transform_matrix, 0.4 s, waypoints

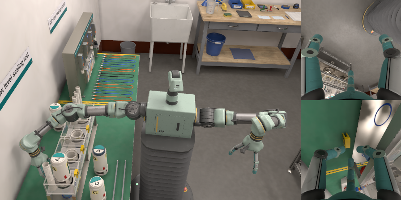R 308 -689 78, 12 33 -93, 32 88 36, 34, tips 0 -25 146, 21 13 147, -22 12 147. L 303 399 390, 0 0 -100, -26 -97 0, 142, tips 0 82 147, 71 -41 147, -71 -41 147. Base. Camera 1221 -51 1447, -78 -5 -63, -10 99 5
right matrix: -0.939 0.321 0.125 0.308 0.344 0.877 0.334 -0.689 -0.002 0.356 -0.934 0.078; gripper: 0.034; thumb: 0.000 -0.025 0.146; index: 0.021 0.013 0.147; middle: -0.022 0.012 0.147
left matrix: 0.965 -0.261 0.003 0.303 -0.261 -0.965 0.001 0.399 0.003 -0.002 -1.000 0.390; gripper: 0.142; thumb: 0.000 0.082 0.147; index: 0.071 -0.041 0.147; middle: -0.071 -0.041 0.147
base: 0.000 0.000 0.000

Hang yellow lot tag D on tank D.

right matrix: -0.939 0.321 0.124 0.307 0.344 0.877 0.334 -0.688 -0.002 0.357 -0.934 0.041; index: 0.022 0.013 0.146; middle: -0.021 0.012 0.147
